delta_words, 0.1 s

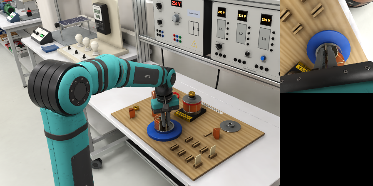R 50 721 1048, 0 100 1, -98 0 -21, 9. Camera 796, -4 47 88, 100 9 0

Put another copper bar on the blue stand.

R right 1 up 7 open 1
